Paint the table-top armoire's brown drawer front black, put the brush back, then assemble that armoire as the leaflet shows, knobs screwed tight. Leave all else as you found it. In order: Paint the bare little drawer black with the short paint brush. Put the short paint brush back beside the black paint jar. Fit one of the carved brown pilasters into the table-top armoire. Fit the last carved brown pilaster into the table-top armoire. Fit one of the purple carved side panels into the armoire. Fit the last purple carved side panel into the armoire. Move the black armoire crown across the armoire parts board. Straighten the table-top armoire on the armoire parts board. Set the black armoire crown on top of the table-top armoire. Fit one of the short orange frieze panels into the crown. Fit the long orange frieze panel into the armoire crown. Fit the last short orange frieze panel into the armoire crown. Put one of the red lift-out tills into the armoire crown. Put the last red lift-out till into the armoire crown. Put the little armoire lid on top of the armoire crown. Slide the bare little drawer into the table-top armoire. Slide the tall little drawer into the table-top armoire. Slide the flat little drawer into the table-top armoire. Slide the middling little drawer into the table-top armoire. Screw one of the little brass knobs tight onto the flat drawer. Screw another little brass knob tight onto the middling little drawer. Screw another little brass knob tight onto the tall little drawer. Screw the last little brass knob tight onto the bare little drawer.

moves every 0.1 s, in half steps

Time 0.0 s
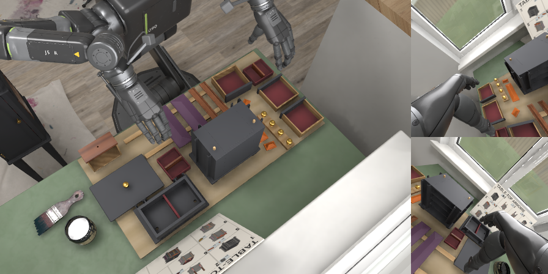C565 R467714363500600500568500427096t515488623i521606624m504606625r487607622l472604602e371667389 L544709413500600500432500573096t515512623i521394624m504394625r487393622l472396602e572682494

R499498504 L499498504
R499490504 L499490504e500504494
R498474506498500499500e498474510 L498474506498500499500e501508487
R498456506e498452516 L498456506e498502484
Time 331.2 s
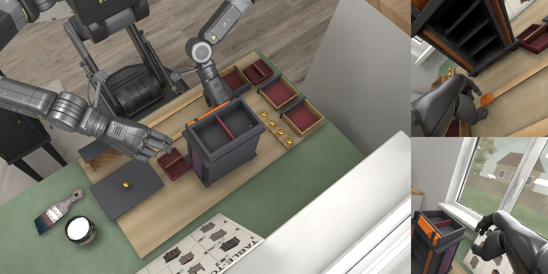C565 R475703340561580502571447453026t515526624i524567625m506567625r490540566l478539560e355679376 L509772403500600500439500579020t515478624i516429625m506457574r490460566l478461560e541688477

L500514503e498510496
hold
hold
hold
Lt500496500i499502500
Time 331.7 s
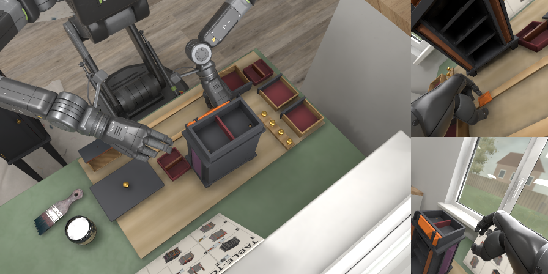C565 R475703340561580502571447453026t515526624i524567625m506567625r490540566l478539560e355679376 L509773403500600500439500579020t515478624i516429625m506457574r490460566l478461560e541689477

Lt500494500i499505500
hold
Lt500495500i500505500
Lt500495500i501506500
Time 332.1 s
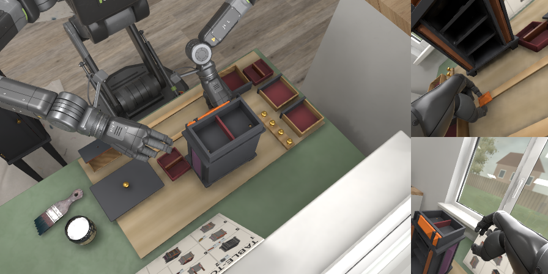C565 R475703340561580502571447453026t515526624i524567625m506567625r490540566l478539560e355679376 L509773403500600500439500579011t515472625i515434626m506457574r490460566l478461560e541689477

Li501506500
Lt500498499i500503499
Lt501494498i501507498m500500498r500500498l501500498
Lt501491497i501508497m500500497r500500497
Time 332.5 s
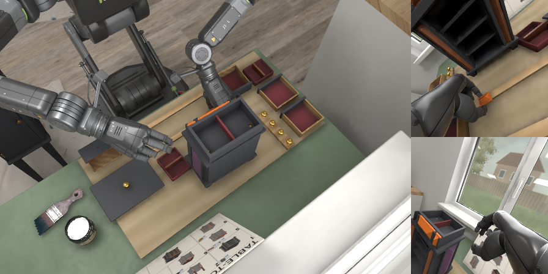C565 R475703340561580502571447453026t515526624i524567625m506567625r490540566l478539560e355679376 L509773403500600500439500579010t515471624i515436626m506457573r490460565l479461559e541689477

Ll501500497
Lt501491498i501509498m500500497r500500497l501500497
Lm500500497r500500497
Lm500500497l501500498
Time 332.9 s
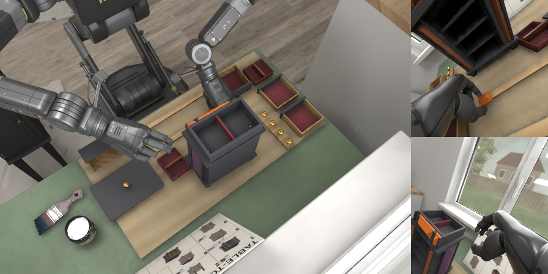C565 R475703340561580502571447453026t515526624i524567625m506567625r490540566l478539560e355679376 L509773403500600500439500579009t515470624i515436626m507456569r490460561l479461556e541689477

Lm500500497r500500497l500500498
hold
Lm500500497r500499497l500500498
hold
Lm500500497r500499498l500499498
Ll501501501
hold
Ll501500501
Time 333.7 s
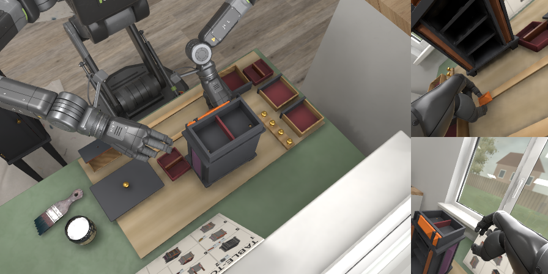C565 R475703340561580502571447453026t515526624i524567625m506567625r490540566l478539560e355679376 L509773403500600500439500579009t515471624i515436626m507456564r491459558l480461554e541689477

Ll501500501
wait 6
L499486502
L499472502
L502462501
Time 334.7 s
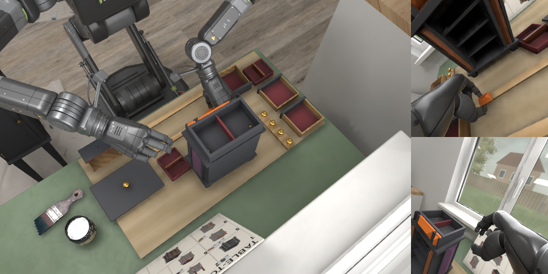C565 R475703340561580502571447453026t515526624i524567625m506567625r490540566l478539560e355679376 L509771403500600500439500579009t515471624i515436626m507456564r491459558l480461554e541688477

L502456501498504499500
L498444496497514490500e499462504
L496432492496526479500e493450500
L494428488495536471500e493448502
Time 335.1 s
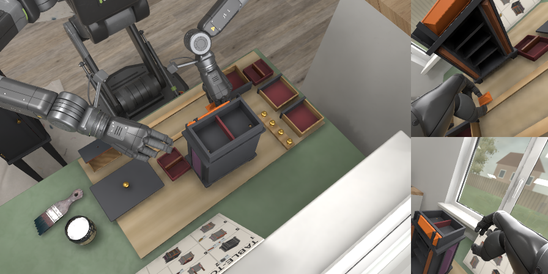C565 R475703340561580502571447453026t515526624i524567625m506567625r490540566l478539560e355679376 L509760402507600497448506585009t515470624i515436626m507456564r491459558l480461554e541680479

L494432488491538468500e495456506
L496438489491540466500e494460505
L498440493492540464500e492460507
L499440494494538465500e495458514
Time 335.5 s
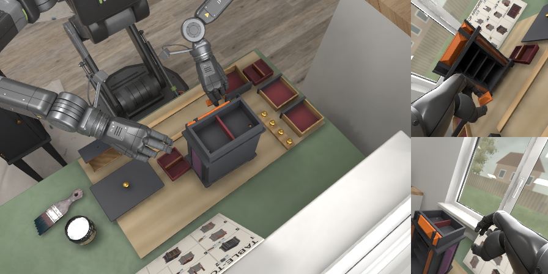C565 R475703340561580502571447453026t515526624i524567625m506567625r490540566l478539560e355679376 L509746399530595487477521595009t515470624i515436626m507456564r491459558l480461554e540671480

L498440496492538464500e495456516
L500446500493538462500
L504440498493536462500
L506444499495534461500
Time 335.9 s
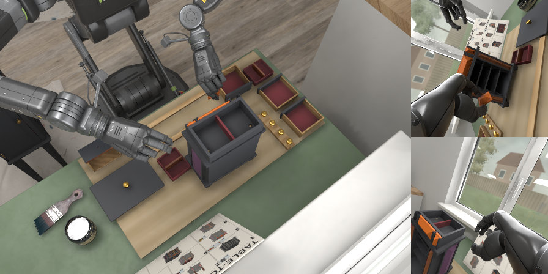C565 R475703340561580502571447453026t515526624i524567625m506567625r490540566l478539560e356679376 L510734397548583471510527596009t515470624i515436626m507456564r491459558l480461554e539663484

L504442501495536461500
L507444500495534461500e495464529
L510448500495532461500e503478532
L512448497494532458500e507490533
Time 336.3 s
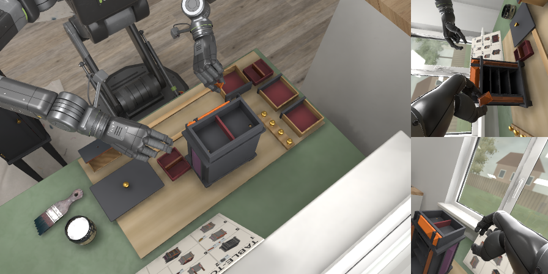C565 R475703340561580502571447453026t515526624i524567625m506567625r490540566l478539560e356679376 L512722396561565455541523588009t515470624i515436626m507456564r491459558l480461554e539656490

L515450494494532455500e509494532
L514456491494530455500e511500528
L517460488494528455500e512506524
L516464485494528455500
